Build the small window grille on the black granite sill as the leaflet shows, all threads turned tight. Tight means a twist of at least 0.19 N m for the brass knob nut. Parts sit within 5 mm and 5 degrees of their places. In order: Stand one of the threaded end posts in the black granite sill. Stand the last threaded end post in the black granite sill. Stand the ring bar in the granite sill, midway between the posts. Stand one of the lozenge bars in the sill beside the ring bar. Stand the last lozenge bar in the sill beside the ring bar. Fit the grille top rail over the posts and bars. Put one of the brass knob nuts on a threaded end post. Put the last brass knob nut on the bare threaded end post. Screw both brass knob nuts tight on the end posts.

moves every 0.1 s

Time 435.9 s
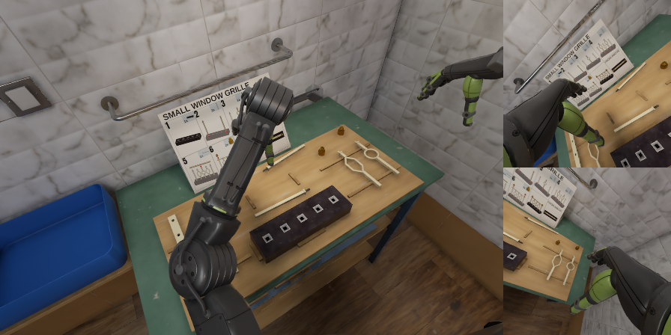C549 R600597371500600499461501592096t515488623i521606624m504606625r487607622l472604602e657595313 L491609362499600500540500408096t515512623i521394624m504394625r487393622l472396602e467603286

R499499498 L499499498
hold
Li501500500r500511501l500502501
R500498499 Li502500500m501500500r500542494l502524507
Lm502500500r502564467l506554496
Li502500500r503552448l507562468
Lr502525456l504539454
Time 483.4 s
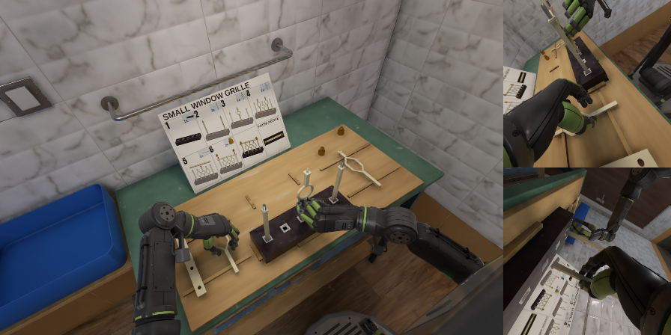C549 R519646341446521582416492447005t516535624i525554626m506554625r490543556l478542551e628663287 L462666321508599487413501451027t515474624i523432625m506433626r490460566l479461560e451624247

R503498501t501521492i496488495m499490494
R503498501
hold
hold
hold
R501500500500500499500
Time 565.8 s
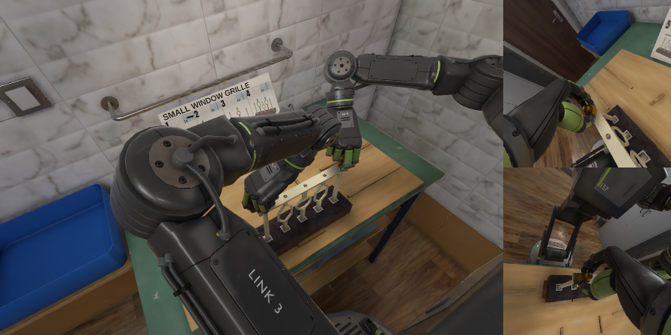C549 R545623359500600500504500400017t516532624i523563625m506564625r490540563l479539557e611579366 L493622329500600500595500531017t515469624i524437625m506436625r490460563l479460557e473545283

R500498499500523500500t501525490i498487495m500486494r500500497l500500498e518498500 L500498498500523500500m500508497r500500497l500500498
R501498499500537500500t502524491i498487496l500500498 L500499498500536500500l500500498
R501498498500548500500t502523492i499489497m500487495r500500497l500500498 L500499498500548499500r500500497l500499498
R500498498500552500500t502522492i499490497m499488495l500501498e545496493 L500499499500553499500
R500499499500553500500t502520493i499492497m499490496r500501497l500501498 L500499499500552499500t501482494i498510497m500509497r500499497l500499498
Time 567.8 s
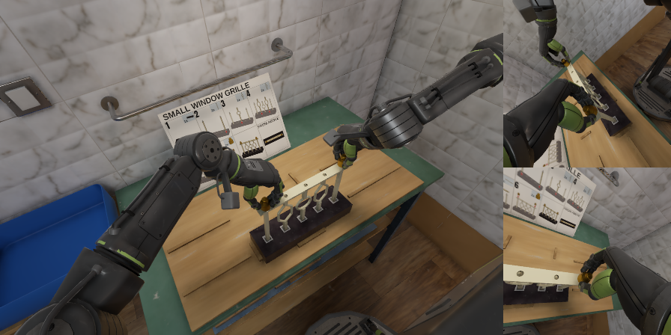C549 R545623359499600501498499600017t515531624i524562625m507564625r490543556l478542551e618559361 L492623329500600499404500471017t516469624i524437625m506437625r490457556l478458551e443576254

R501500499499553499500e447478490 L502498499501554500500t500482494i498510497m500508497
R502500499499554499500t502516495m499491497e450469482 L502498499501554500500t501480493i498511496m500509496
R502499498500548500500t503518494e460473481 L502498499500547500500t501481493
R501499498500537500500t503520493i499491497m499490496e472484485 L502498499500536501500t500483494i498510497m500508497
R501499499500523500500t501510497i500496499m500495498 L502497499500523501500t500492498i499504499m500504499
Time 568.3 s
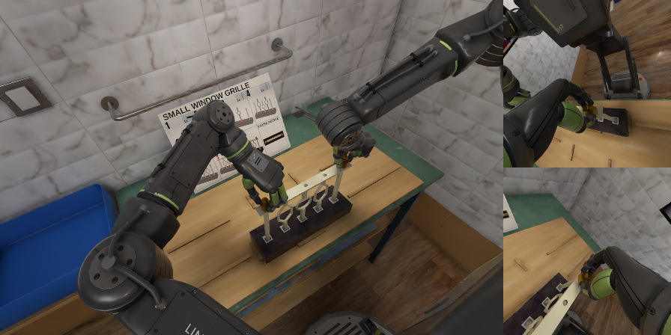C549 R545623359500600501573499569017t515531624i523562625m506564625r490543556l478542551e596547354 L493623329500600500414500551017t516469624i524438625m506437625r490457556l478458551e451578274

R502499499500512500500t500499500i500501500m501500500e492498497 L502497499500512501500t500501500i500499500m500499500
Rt500497500i500503500m501502500 L501498499500505501500t500502500i500498500m500498500
Rt500496500i499504500m500504500 Lt500504500i500496500m500496500
hold
Ri500502500m500502500
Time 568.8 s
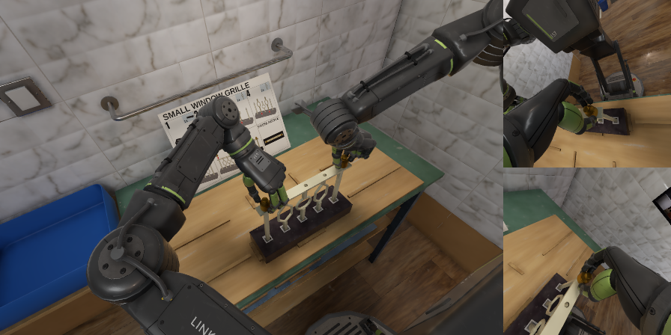C549 R545623359500600501577499564025t515527624i523566625m506568625r490543556l478542551e594546353 L493622329500600500418500557025t516473624i524434626m506433625r490457556l478458551e453578276

Rt500498500i500502500r500499502l500500502 L501499500t499501500i500498500m500499500r500501502l500501501
Rr500498506l501498505 Lt499501500m500499500r500502506l501502505
R501499500500495500500i500501500r500498504l500498503 L501499499500494500500m500499500r500501505l500502504
R501499499500486500500m500501500r500498506l501498505 L501499499500486500500r500501503l501502506
R501499499500473500500i501501500r500499505l500499504 L501499499500474500500r500502504
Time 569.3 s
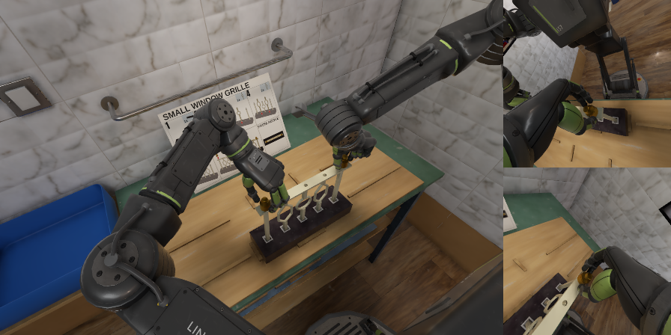C549 R545623359500600501566499575028t515525624i523568625m507569625r490540562l478539556e595546353 L493622329500600500410500544028t515474624i524432626m506432625r490459561l478461556e452578275

R501499499500461500500l501499504 L501499498500461501500l501500504e483499470
R501499499500454500500 L501499498500453501500r500501503l500500502
R501499499500452501500r500500501e540500504 L502499499500451500500t500501501r500500502e483495460
R502499500500451501500r500500501 L502500500500451500500
R502498500500451500500 L501499500501451500500r500499501
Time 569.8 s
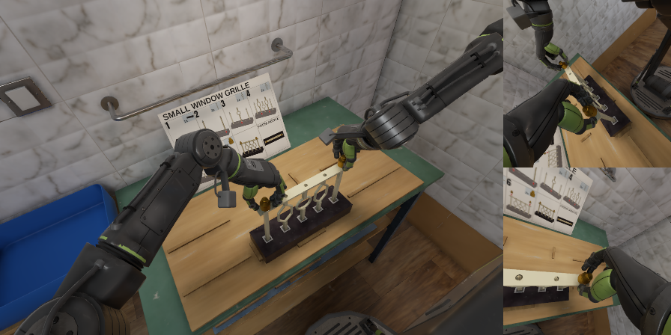C549 R545623359499600500494500600029t515525624i524569625m507569625r490540566l479539559e614546356 L492623329499600499406499467029t515475625i524432626m506432625r490461565l478461559e443576255

R502498500500454500500e548513502 L501499500501453500500r500499501e494486469
R501499500500457500500 L501499500500456500500e499478478
R501499500500459501500 L501499499500459500500
R501500499500461501500 L501499499500461500500
R501499500500463500500e526512497 L500499500500461500500
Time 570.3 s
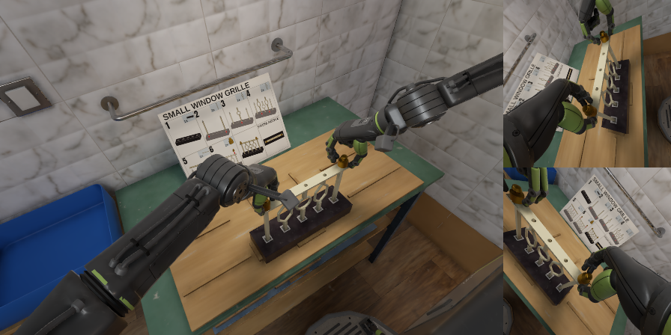C549 R545623358499600500423500564029t515525624i524569625m507569625r490540566l479539559e637554356 L493622329500600499458499409029t515475625i524432626m506432625r490460566l478461559e442567244

R501499500500464500500 L500499500500463500500e503491506
R500499500500465500500 L500500499500465501500e502503514
R500499500501466501500e508521504 L500499500500465501500
R500499499501465501500e505534509 L500499500500464500500
R501499499500463500500e500540512 L501498500500463500500
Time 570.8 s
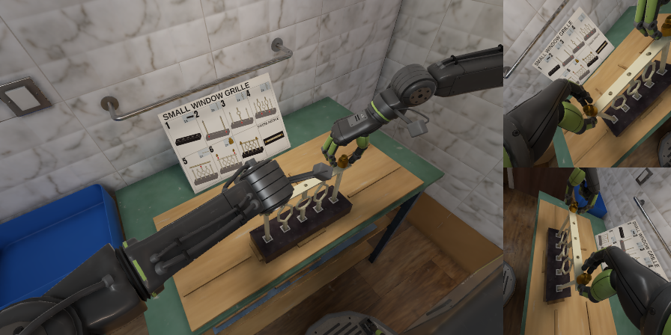C549 R545623359500600499400500497029t515525624i524569625m507569625r490540566l479539559e644564357 L493622329501600499531499405029t515475625i524432626m506432625r490460566l478461559e444564251

R502499500500461500500e489539513 L501499499500461500500
R501499499500457500500 L500499499500457501500
R500500498501453500500 L500499499500453501500e525485543
R499499498501450500500 L500499499500451501500
R500499498500450500500 L500499498500451500500e532482536
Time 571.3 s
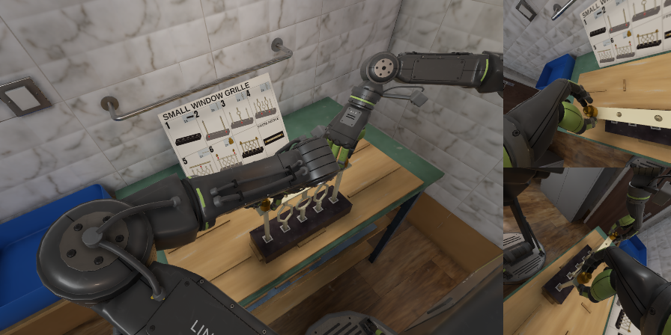C549 R545623359501600499437500423029t515525624i524569625m507569625r490540566l479539559e632577363 L493622329501600500592500460029t515475625i524432626m506432625r490460566l478461559e455557272

R500499498500451500500 L501500498500451500500e537474530
R500499499501453500500t500504500i500496500m500495500 L500498498500453501500t500493500i500506500m500505500e537474524
R500499499501461500500 L501498498500461500500e530481518
R500499498500471500500i500496500 L501498499500471500500m500505500e520490512
R500499498500483500500t500503500i500496500m500497500 L500499499500483500500t500496498i499502499m500500499
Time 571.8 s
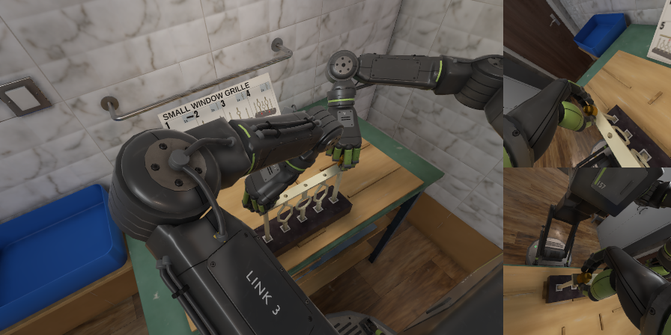C549 R545623359500600499503499400022t515528624i524565625m507565625r490540566l479539559e612579366 L493622329500600500595500530020t514471625i524436626m506436626r490460566l478461559e472546283

R500499498501493500500t501505499i499498500m499497499 L500499498500493500500t502491497i499504498m500503498r500500497l501499498
R500499499501499500500t502515495i499494498m499493497r500500497l500501498 L500499498500499500500t502490497
R500499499501504500500t503525491i498490496m499488495l501500497 L500499499500505500500t502488496i499506498m500505498r500500497l501500497
R500499499500514499500t502521493m500490496r500500497l501500497 L500499499500514499500t503480493i498511497m499509497r500500497l500500498
R500498498500525500500t501517495i499492498r500500497l501501497 L500498499500524499500t503475490i498514495m499511495r500500497l500500498
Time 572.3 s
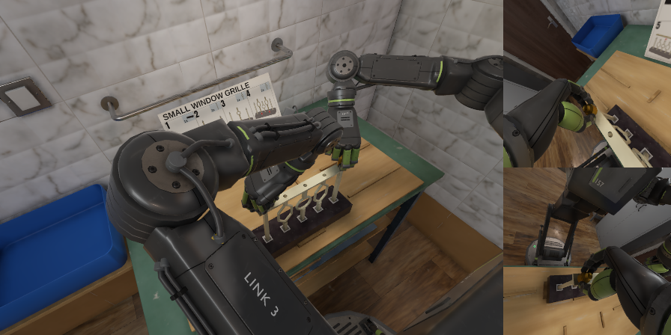C549 R545623359501600499492499400017t515531624i524563624m506564625r490540563l479539556e613579366 L493623329501600500598499519017t516468624i524436625m506436624r490460562l479461556e471546283

R500498498500538500500r500500497l501500498e534498498 L499498499500538500500r500500497l500500498e486495482
R501499499500548500500i499493498r500500497l500500498 L500499498500548500500t502475490i497515495m500512495r500500497l501499498
R501499499500553500500t501518494i498492498m499490496r500500497l500500498e548495492 L500499498500552499500i497514496l500499498
R500499499500553500500t502521492i498491497m499488495l500500498 L500499499500553499500r500499497l500499498
R499499499500550500500t503524491i498490496m499487494r500501497l500501498 L500499499500550499500
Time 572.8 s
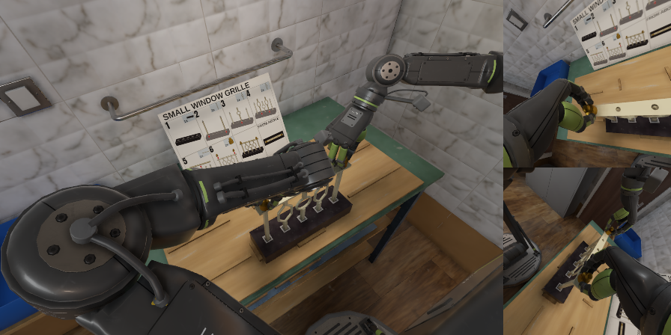C549 R545623359501600499416500446017t515531624i523562625m506564625r490540559l479540553e635577363 L493622329500600499575499434016t516468624i524437625m505437624r490459558l479459553e459546267

R499499499500548501500m500487495e529483488 L500499499500547499500t501479493i498512496m500509497l500499498
R500499499500544501500t502520493i499492497m500489496l500501499 L500500499501543499500t501482494i498511496m501508497r499499499
R500499499500539501500t502518494i499493498m500490496r499501499l500501499 L500500499501540500500t500488497i499507498m501505499r499499499
R500499499499537500500t502521492i499491497m499488495e503485495 L500500499500538500500t500490497i499506498m501504499
R500499499499537500500t502520493i499492497m499489495r500501499l500501499 L501499499499536499500t500491498m500503499r500499499
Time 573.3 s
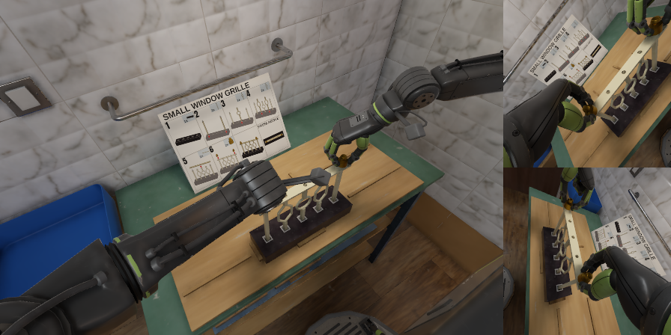C549 R545623359500600500401500512017t514531624i524562624m506564625r490541557l478541551e645568358 L493622329500600500514500401017t515469624i524437625m506437625r490458556l478458551e447556249

R500499499500537500500t502516495i499493498m499490496r500502499e491481499 L501499499500536499500i499505499e493510484
R500499499500536500500t502517494 L501499499501536500500r500499499
R500499499500536500500t503521493i498492498m500488496 L501499499501536500500t500490497
R500499500500536500500t503523492i498490497m500487495 L502499500500536500500t500491497e492530503
R500499500500537500500t503524491m500486494e468486504 L501499500500537500500t500492498m501502499e491539510
